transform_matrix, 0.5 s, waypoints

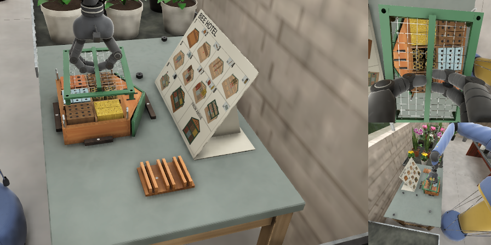R 565 -362 140, 0 2 -100, -97 23 1, 6, tips 0 -16 158, 15 12 160, -15 12 160. Base. Camera 281 -1409 754, 40 69 -60, 89 -45 7
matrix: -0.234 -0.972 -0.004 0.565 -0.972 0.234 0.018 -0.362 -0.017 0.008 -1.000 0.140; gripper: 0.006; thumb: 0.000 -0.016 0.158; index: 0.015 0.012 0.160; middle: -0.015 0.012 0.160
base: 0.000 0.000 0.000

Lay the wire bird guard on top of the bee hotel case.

matrix: -0.160 -0.987 -0.016 0.534 -0.987 0.160 0.019 -0.385 -0.016 0.019 -1.000 0.134; gripper: 0.000; thumb: 0.000 -0.003 0.149; index: 0.015 0.000 0.153; middle: -0.015 0.000 0.153
base: 0.000 0.001 0.000
